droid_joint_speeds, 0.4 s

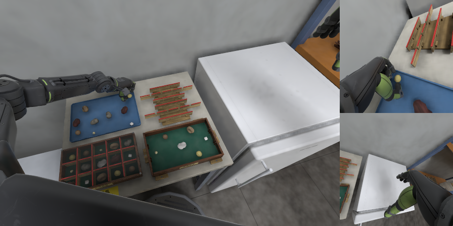R joints 94 58 -59 112 -105 98 -131, 471 -259 443, 0 0 -100, 100 0 0, 96, tips 15 -12 123, 21 106 124, 4 106 125, -13 107 122, -28 104 102. L joints 64 50 -98 70 65 -20 24, 579 325 12, 3 -1 -100, -97 24 -3, 19, tips 17 -23 107, 17 -70 108, 6 -44 74, -10 -40 66, -22 -39 59. Torso joints 462. Base. Head 12 56. Camera 93 15 658, 54 11 -83, 20 -98 0

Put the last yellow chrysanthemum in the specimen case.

[0.00, 0.00, 0.00, 0.00, 0.00, 0.00, 0.00, 0.00, 0.000, 0.000, 0.000, 0.000, 0.000, 0.000, 0.000, 0.000, 0.000, 0.000, 0.000, 0.000, 0.000, 0.000, 0.000, -0.03, 0.00, -0.02, -0.02, 0.05, 0.05, -0.06, 0.81, 0.000, 0.000, 0.000, 0.000, 0.000, 0.000, 0.000, 0.000, 0.000, 0.000, 0.000, 0.000, 0.000, 0.000, 0.000, 0.000, 0.000, 0.000, 0.000, 0.00, 0.00]
